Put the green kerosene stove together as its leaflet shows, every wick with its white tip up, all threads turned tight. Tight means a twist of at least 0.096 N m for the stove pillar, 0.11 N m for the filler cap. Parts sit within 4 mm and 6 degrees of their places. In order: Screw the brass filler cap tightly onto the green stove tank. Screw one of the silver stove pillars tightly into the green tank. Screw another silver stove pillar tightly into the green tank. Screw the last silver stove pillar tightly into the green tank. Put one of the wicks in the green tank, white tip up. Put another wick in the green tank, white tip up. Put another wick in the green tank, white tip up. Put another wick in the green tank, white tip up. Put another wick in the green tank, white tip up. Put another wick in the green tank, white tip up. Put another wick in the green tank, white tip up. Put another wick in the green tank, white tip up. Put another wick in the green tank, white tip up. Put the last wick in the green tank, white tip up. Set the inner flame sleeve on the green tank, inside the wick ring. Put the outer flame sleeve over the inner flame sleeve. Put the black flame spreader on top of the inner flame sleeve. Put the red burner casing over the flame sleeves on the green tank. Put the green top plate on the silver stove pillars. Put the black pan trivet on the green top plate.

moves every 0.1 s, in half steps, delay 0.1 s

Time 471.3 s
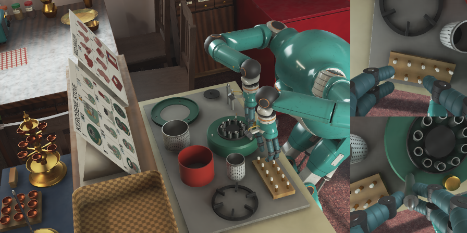C537 R545771591499600500519500598008t500487646i512513647m488511646e518721660 L550763535500600500460500592035t500527645i512474646m488474647e621714511

R500500498498610500500i500491497e502486504
R500500498498612500500
R500500498498610500500m500494497e504482500
R500500496498612500500
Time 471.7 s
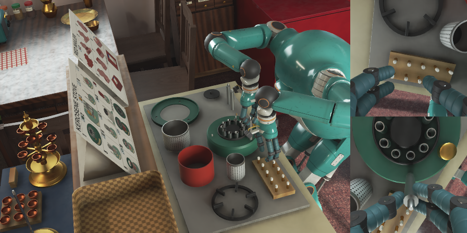C537 R544771591499600500591501542007t500487645i512513647m488511646e518718660 L550763535500600500460500592035t500527645i512474646m488474647e620714511

R502500496498612498500
R500498496498612498500e504482502
R500498496498612500500
R500498494498612500500t500510496i500492497m500496499e506480500
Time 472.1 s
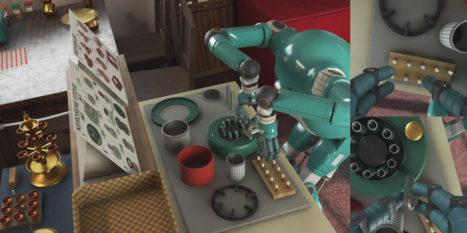C537 R544771591500600500595500470007t500487646i512512647m488510645e519715661 L550763535500600500460500592035t500527645i512474646m488474647e621714511

R500500496498612500500
R500498496498612500500e508476501
R500498498498612500500
R500498498498612500500e508476503
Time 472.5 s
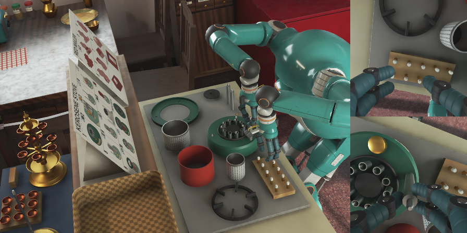C537 R544771591500600500540501409007t500486646i512512647m488510646e520710662 L550763535500600500460500592035t500527645i512474646m488474647e621714511

R498498498498612500500
R498498498498612500500e510474503
R498498498498610500500
R498498498498612500500e514470501
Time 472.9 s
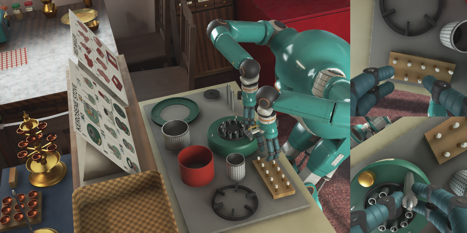C537 R544771592500600500459500409007t500486646i512512647m488510646e522705662 L550763535500600500460500592035t500527645i512474646m488474647e621714511

R498498498498612500500
R498498498500612502500
R498498498500612500500e518468499
R498498498498612500500
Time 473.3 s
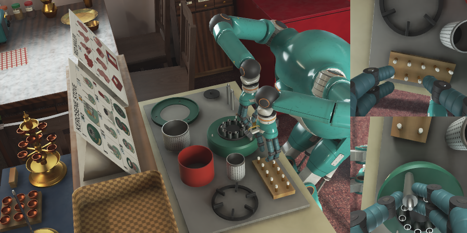C537 R545771592500600501404500471007t500486646i512512647m488510646e525699662 L550763535500600500460500592035t500527645i512474646m488474647e621714511

R500498500498612502500
R500498500500614502500e524468498
R500498500500612500500
R500498500498604500500e526468498
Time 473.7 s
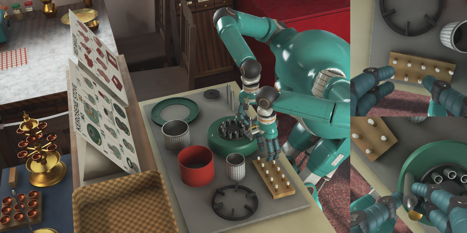C537 R545771591500600500415500552007t500487646i512512647m488510646e530693662 L550763535500600500460500592035t500527645i512474646m488474647e620714511

R500498500498566500500
hold
hold
hold
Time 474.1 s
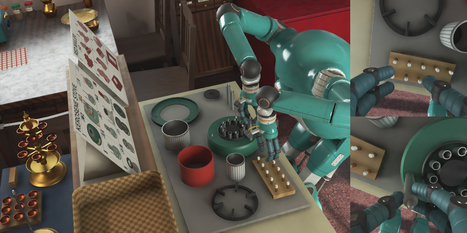C537 R545771591500600500434500575007t500487646i512512647m488510646e532690662 L550763535500600500460500592035t500527645i512474646m488474647e620714511

Rt500505498i500496499m500499500
R500500502502498500500t500501500i500499500m500499500
R500500502502496500500t500498500i500501500m500501500
R500500502500496500500t500497500i500503500m500503500
R498500498500496500500t500496500i500504500m500504500
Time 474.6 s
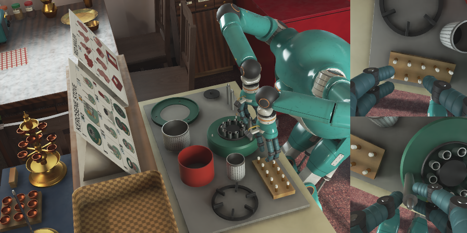C537 R545771591500600500432500573011t500484646i512514647m488511646e532690661 L550763535500600500460500592035t500527645i512474646m488474647e620714511

R496500496500488500500t500493499i500507499m500509500
R496500496500450500500t500495499
R498500498500410500500e480524502
R500500502500390500500i500501500
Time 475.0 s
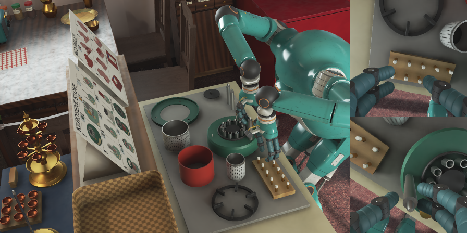C537 R544771591500600500410500544024t500478645i512520646m488519646e529694661 L550763535500600500460500592035t500527645i512474646m488474647e621714511

R500500502500386500500
R500500500500386500500e480528502
R500500500502386500500
R500500502502388500500
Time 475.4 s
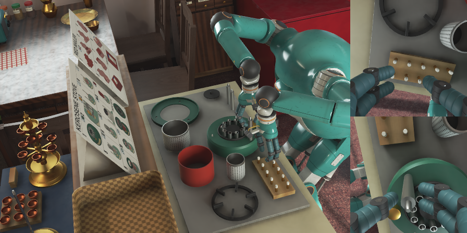C537 R544771591500600500408500460025t500478645i512520646m488520646e525700662 L550763535500600500460500592035t500527645i512474646m488474647e621714511

R498502502500388500500e486526499
R498500502500386500500
R500500500500386500500
R500500500502386500500e490524499
